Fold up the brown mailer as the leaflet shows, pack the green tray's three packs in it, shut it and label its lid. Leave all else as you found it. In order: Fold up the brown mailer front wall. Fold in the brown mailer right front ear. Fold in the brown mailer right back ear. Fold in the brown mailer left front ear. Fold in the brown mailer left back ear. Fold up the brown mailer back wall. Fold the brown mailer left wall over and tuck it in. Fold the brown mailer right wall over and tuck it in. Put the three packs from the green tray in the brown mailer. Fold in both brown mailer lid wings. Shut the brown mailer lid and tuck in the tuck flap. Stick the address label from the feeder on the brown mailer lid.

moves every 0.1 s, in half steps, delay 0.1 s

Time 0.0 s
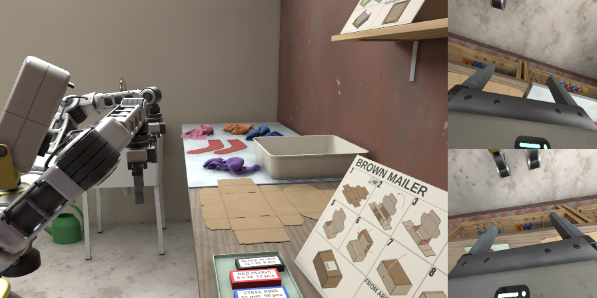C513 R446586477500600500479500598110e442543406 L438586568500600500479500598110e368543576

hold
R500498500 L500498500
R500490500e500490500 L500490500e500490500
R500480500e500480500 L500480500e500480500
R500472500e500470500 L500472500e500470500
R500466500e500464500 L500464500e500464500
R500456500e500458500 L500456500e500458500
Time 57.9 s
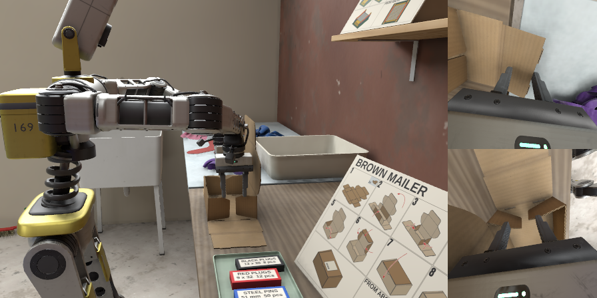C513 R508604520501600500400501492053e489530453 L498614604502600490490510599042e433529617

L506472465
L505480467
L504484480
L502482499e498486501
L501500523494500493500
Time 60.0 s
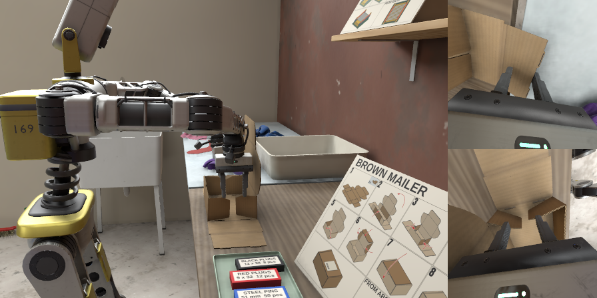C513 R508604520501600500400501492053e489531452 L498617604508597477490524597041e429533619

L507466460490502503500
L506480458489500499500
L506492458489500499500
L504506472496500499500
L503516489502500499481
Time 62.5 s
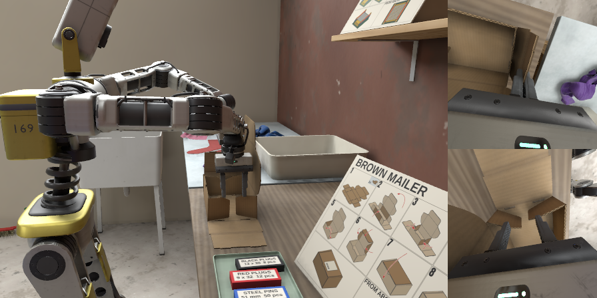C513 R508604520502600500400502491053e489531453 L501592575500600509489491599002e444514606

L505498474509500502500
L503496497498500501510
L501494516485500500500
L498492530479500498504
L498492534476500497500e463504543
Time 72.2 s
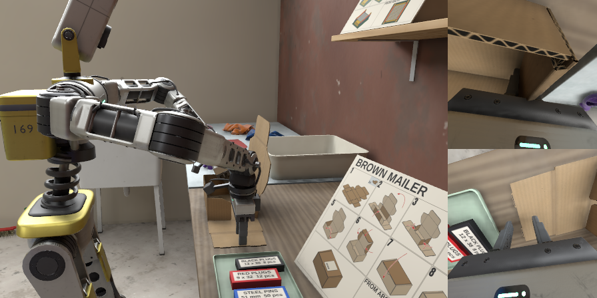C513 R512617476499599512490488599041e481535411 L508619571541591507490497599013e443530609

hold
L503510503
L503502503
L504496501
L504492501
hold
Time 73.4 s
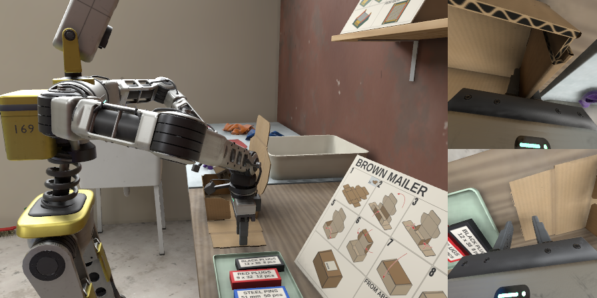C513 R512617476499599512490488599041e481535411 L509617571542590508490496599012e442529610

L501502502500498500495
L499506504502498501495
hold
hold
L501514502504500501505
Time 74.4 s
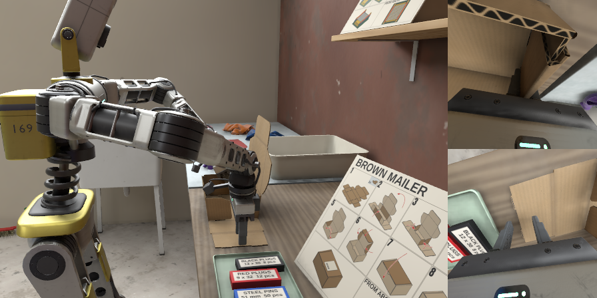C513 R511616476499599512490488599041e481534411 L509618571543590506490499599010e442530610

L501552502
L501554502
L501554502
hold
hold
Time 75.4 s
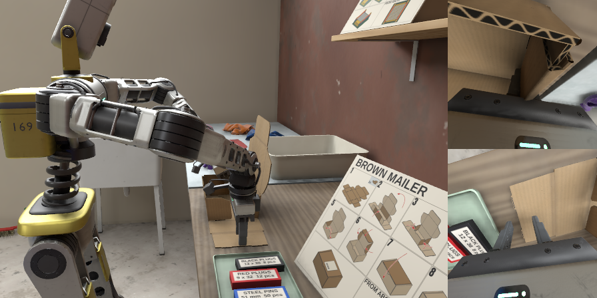C513 R512617475499599512490488599041e481534411 L509619571542590506490498599009e442530610

L502522501
hold
L502524501506500500508
L502530501
L502536501
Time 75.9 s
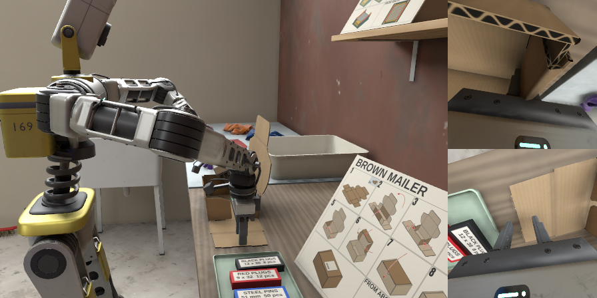C513 R512617476499599512490488599041e481534411 L509619571542591506490498599010e442530610

L502542501
L502550501
L502552501
L502554501
hold
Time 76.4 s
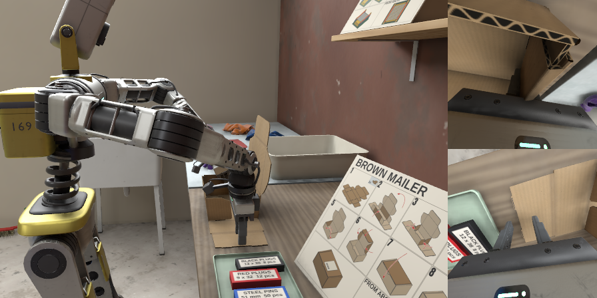C513 R511616475500599512490488599041e481534411 L508619571541591506490498599010e443530609

L502554501505498496500
hold
hold
hold
L504550501
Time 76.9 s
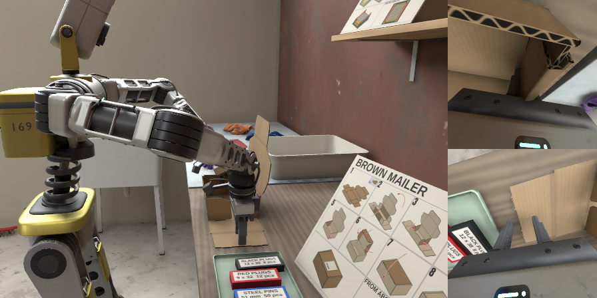C513 R511616475499599512490488599041e481534411 L508619571540591506490498599010e443531609

L504536501
L504522501e507506494
L504518501
hold
hold
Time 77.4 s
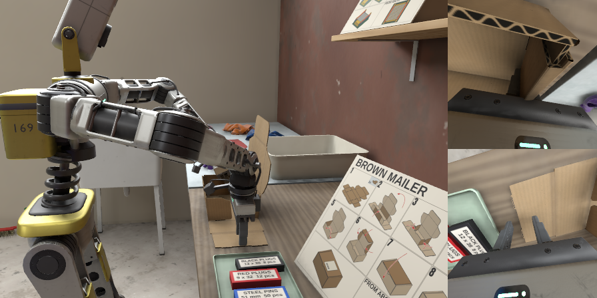C513 R512617475499599512490488599041e481534411 L508619571540591506490498599010e443530609

hold
L504526501505500494510
L504532501
L504540501
L502548501
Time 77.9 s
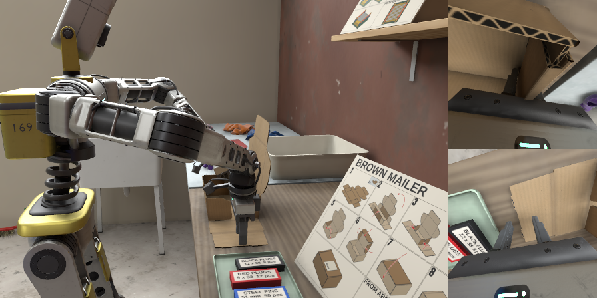C513 R511616475499599512490488599041e481534411 L508619571541591507490497599020e443530609

L502550501503498497500
L502552501503498497492
hold
hold
hold
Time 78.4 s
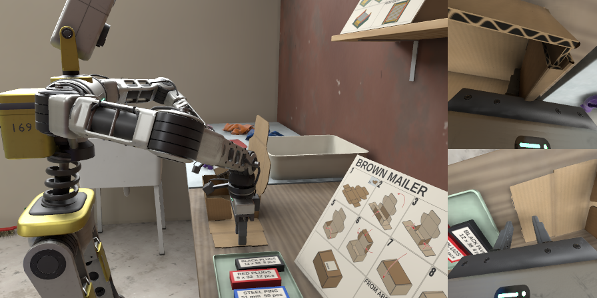C513 R511616475499599512490488599041e481534411 L508620571540592506490497599012e443530609

hold
hold
L505548503
L505534503
L505520503
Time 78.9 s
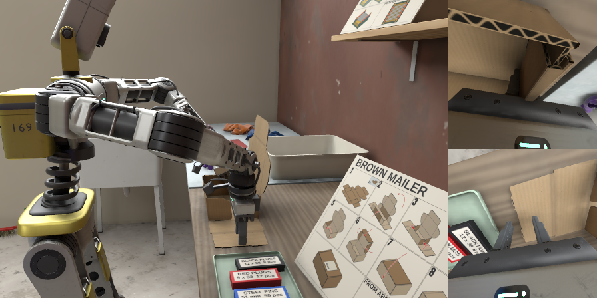C513 R511616475499599512490488599041e481534411 L508620571539592506490498599012e443530609

L507516502
L506518500
hold
hold
L504510501503498497518
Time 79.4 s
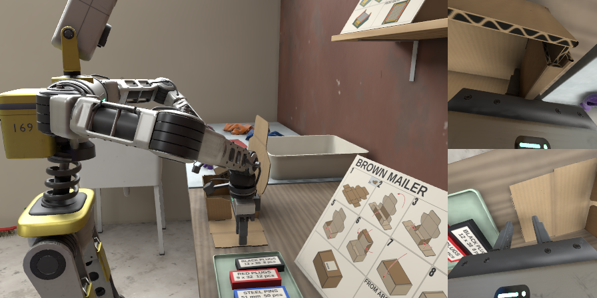C513 R512616476499599512490488599041e481534411 L508619571541591507490497599012e443530609

L504498501505500496524
L505492503516500489500
L502488506526500484500e516494485
L497490503533502484500e520496482
L499492502533504484500e514514485
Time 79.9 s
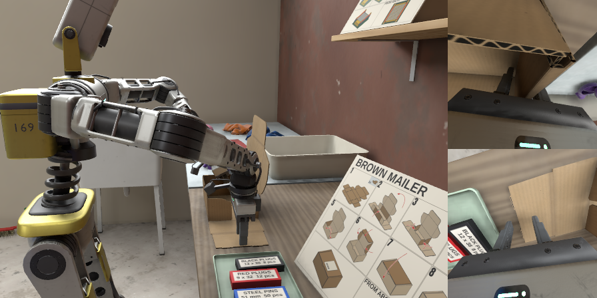C513 R512617476499599512490488599041e481534411 L509617572547586519490484598036e444529608

L499506502520502490500e506526492
L498522501
L499534502
L499542502
L499546504
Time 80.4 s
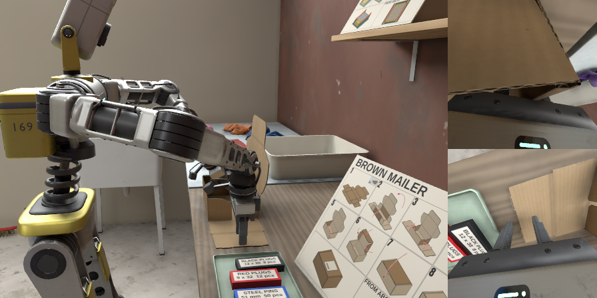C513 R512616476499599512490488599041e481534411 L509617573551581529490473596036e446532606

L502550506
L502550506
hold
hold
hold
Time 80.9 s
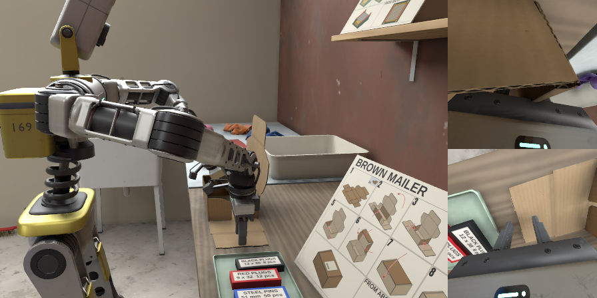C513 R511617475499599512490488599041e481534411 L508617572549583527491474596036e446532606

hold
L504544507
L504528505
L503512503
L502502501498498494500
L504496499493498496500
L506496498487498500500
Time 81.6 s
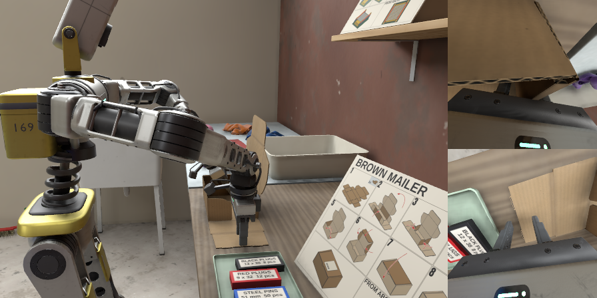C513 R512617476499599512490488599041e481534411 L508617572549583527491475596036e446532607

L505502496482498503500
L505504496481498506500
L503508497481498506476
L503520497481498508500
L503528497485498507500
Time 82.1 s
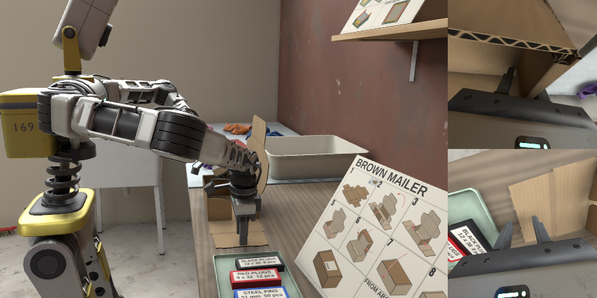C513 R512617476499599512490488599041e481534411 L509617572545588514490489599022e443532609

L500528500493500504500
hold
hold
L501522502
R502504501 L501522502502500499487
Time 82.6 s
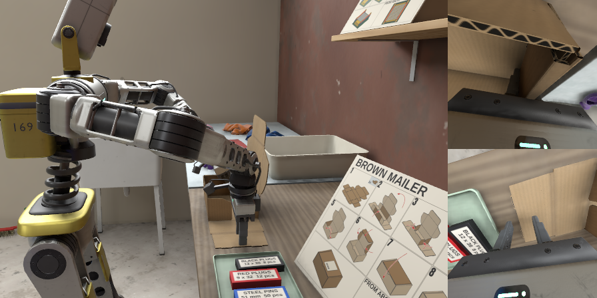C513 R512617476499599512490488599041e481534411 L509619571542591508489496599013e442533610

R503516503 L501524502
R504530505 L501528502
R503528510
R503518516
R502510520
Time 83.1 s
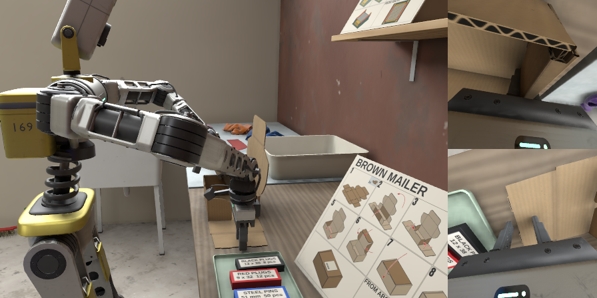C513 R512621477499599511490489599041e481536413 L509619571541591506489498599009e442533610

R501506523
L501528504
R502504512
R502498508
R502490508
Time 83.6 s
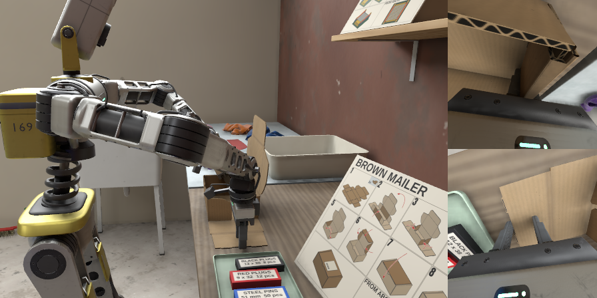C513 R512621479499599510490490599042e482537415 L509619571541591506490498599009e442533610

R502478512
R500468515
R500462521
R500458527
R500460534
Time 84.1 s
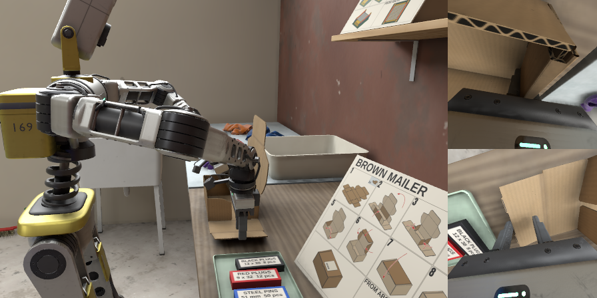C513 R512615480499599510490490599042e482534415 L509619571542591506490498599009e441533610

R498466536
R498474536
R500482529
R501482510
R503486489504500499500
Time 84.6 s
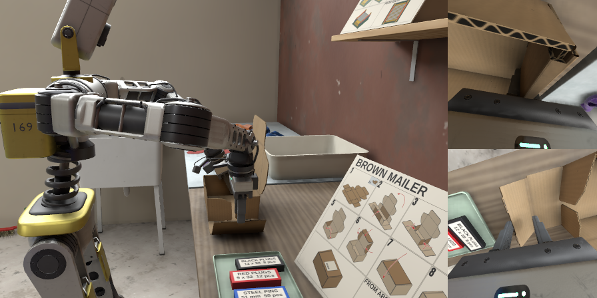C513 R511606486499599510490490599041e484531418 L509619571542591506490498599009e442533610

R507516467510502491500
R509554453517504480500
R507574460519504473500e463528440
R506570477517504472500
R502544493509504483500
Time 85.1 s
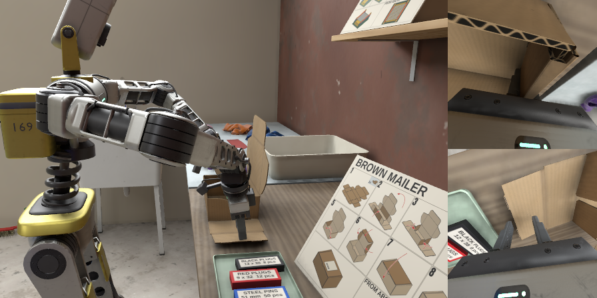C513 R512613478512597520490481598041e478534406 L509619571542591506490498599009e441533610

R502518499503502495500
hold
hold
R501506510498498509500
R500508521498496515500
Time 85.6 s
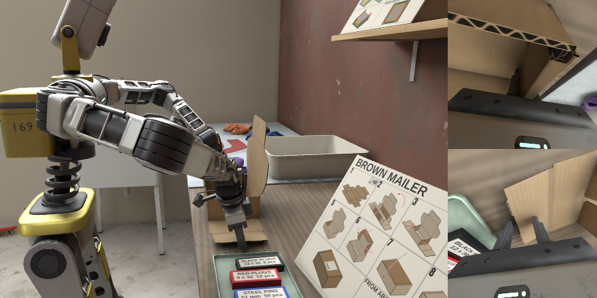C513 R512619477520595524490478597041e476537403 L509619571542591506490498599009e442533610

R501498523500496521500
R501486516501496523500
R501472518502494522500
R502462527505494517500
R500460535507496510500
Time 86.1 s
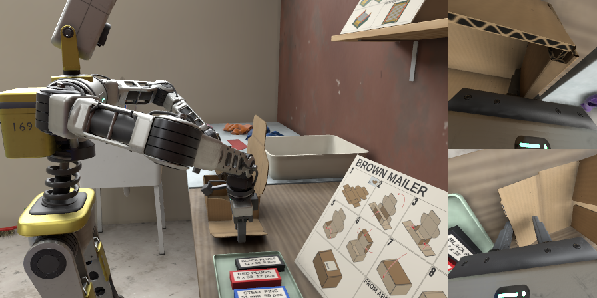C513 R511615481500597524490476597042e479536409 L509619571542591506490498599009e441533610

R499466540510498505500
R498480542511500503500e508492512
R498492542509500502500
R498506530
R502516512498500499481
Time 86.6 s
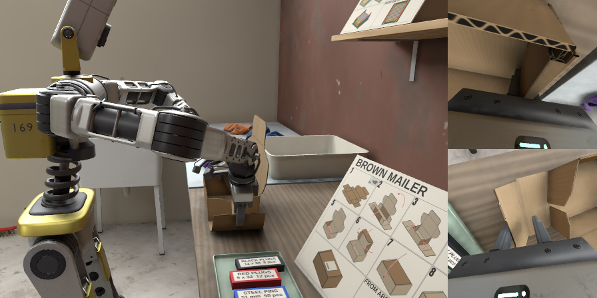C513 R510609491497595531490468594041e481534412 L509619571542591506490498599009e441533610

R503518503496500499500
R503514503
R502510501498500501500
hold
hold
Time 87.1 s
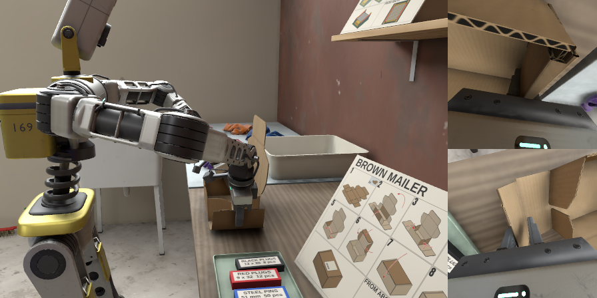C513 R510612491497596529490471595022e482535414 L509619571542591506490498599009e441533610

R503502503500500500478
hold
hold
hold
R503498503
R504478505496500499500
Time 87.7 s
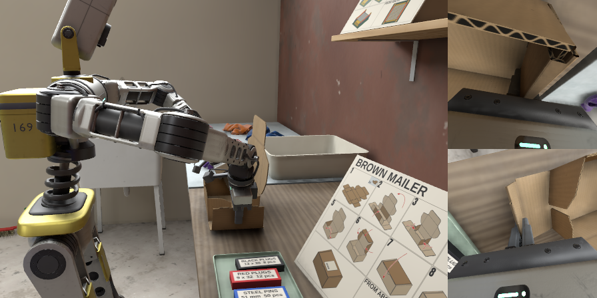C513 R510611491497596529490471595002e482535414 L509619571542591506490498599009e441533610

R502454512491500498500
R501446523483500499500
R501446531474500497500
R500450542468500497500
R498454551466500498500
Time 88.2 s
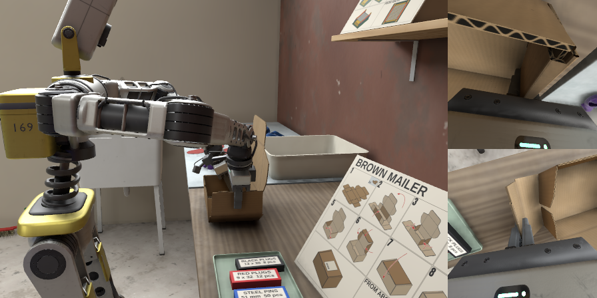C513 R510601497498598519490481598002e485529421 L509619570542591506490499599009e441533610

R496462557466500498500e517458614
R496472562468500497500e508466619
R497478559472500496500e500482613
R497484553476500497500
R498490536485500498500
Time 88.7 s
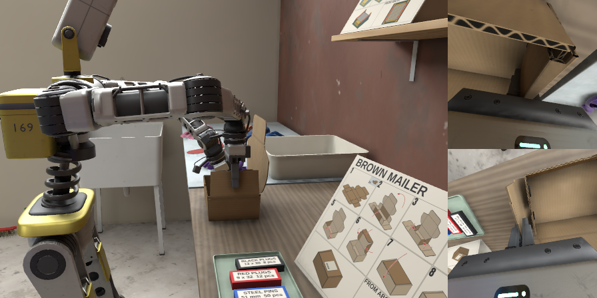C513 R508592511501599488490512599002e489521450 L510619570542591504490500599009e441533611

R501496516496500499510
R505496494508500500500 L498528507513498500500
R506494477517500501507
R505494469521500502500
R505492469522500504505
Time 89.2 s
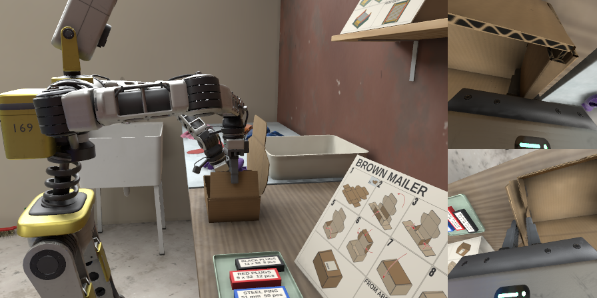C513 R508590513502599487490513599017e489520453 L510619570542591506490498599009e442533610

R506490471522500504500
R506490471520500504500
R505490469520500502500
R507488469520500502500
R507486467520500502500
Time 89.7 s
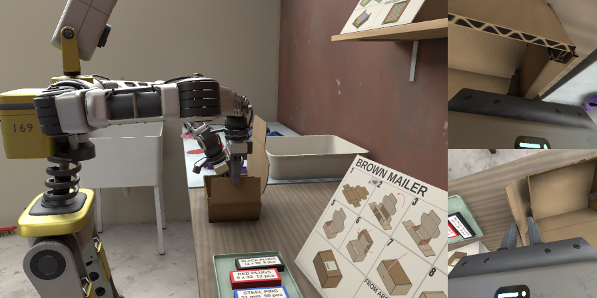C513 R509587505500600508490492599022e488521433 L510619570542591506490498599009e442533610

R507486467522500504500
R507482462524500503500e473502425
R506478458524500503500 Le508510491
R505486474515500502500 L498528509
R504496493
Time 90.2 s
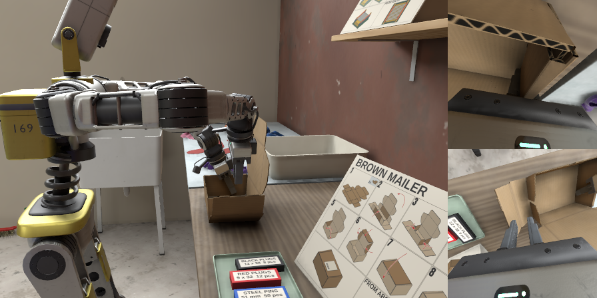C513 R510582496498596526490473596022e482522414 L510619570542591506490498599009e442533610

hold
hold
R508520464511500503500
R514538429524500503500
R514552423531500505500
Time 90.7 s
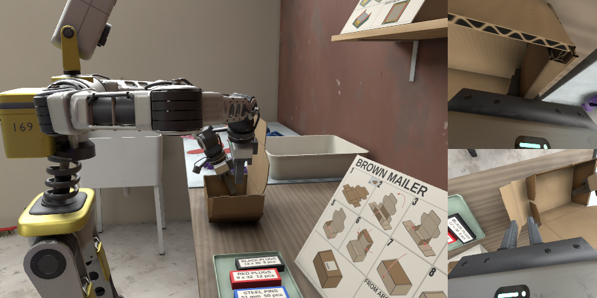C513 R510581493497595532490468594022e480523408 L510619570542591506490498599009e442532610

R511556445533500505503
R505562474535500504500
R502564499537500504512
R500568534532500503500
R498566563523500501512
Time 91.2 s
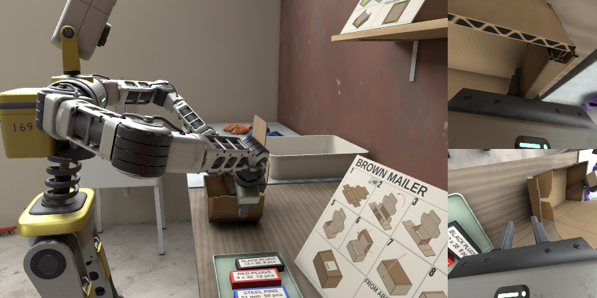C513 R512597479493579562492438578037e468537394 L510619570542591506490498599009e442532610

R493544590515500502500
R491522597511500501505e533522548
R494508579506500500500
R496502556
R499488544498500501500
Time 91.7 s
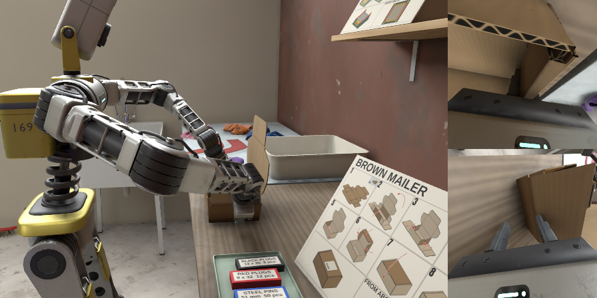C513 R510607499492568573493427568054e474546404 L510619570542591506490498599009e442533610

R499476544496500499500
R497470547494500500500
R498474549494500500500
R498482551492500500500
R498490551489500497500e529468550
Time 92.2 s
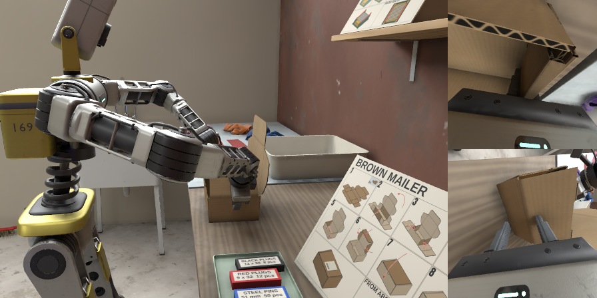C513 R509601511493571570492430571054e480542412 L510619570542591506490498599009e442533610

R503502539481504491500e526460546
R507514523473508485500e525452549
R510522512470512482500e522452552
R513524509467512481504e518456553
R515524508469510480500
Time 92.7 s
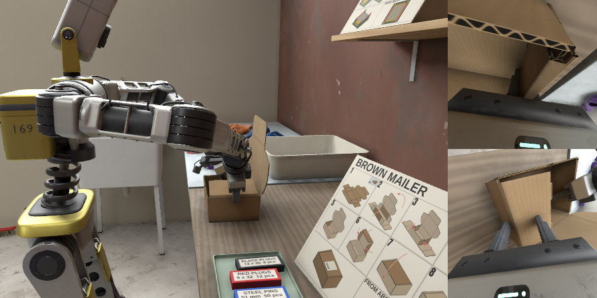C513 R509601519503583555490445583054e486532424 L510619570542591506490498599009e442533610

R513526509469508480503
R514524506468508478500
R514524504468508478500
R513524502468506478500
R515524500468504478500
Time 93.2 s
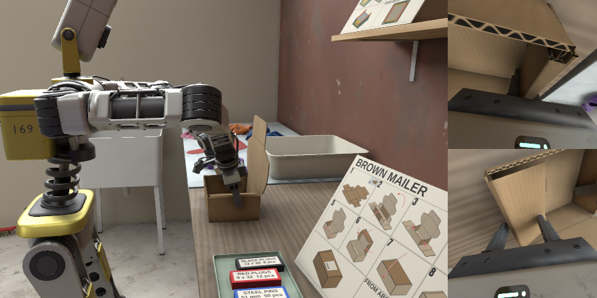C513 R511607521525593529489473596061e489525441 L510619570542591506490498599009e442533610

R515528495468504478500
R514530492471504479496
R511526488481502487500
R510520484490500495489e499502511
R509518483492500500500e499498504
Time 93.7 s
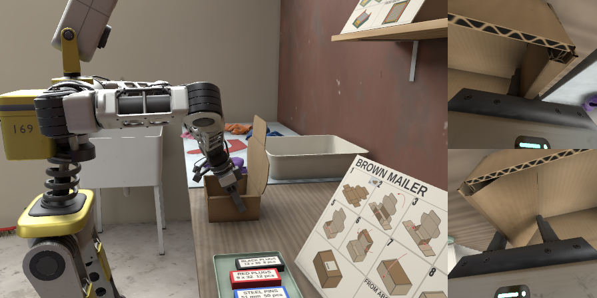C513 R514613519542591505489500599057e489525455 L510619570542591506490498599009e442533610

R506516484492500500486
R505516488
R503514491498500501483
R503514495
R503512495501500502484
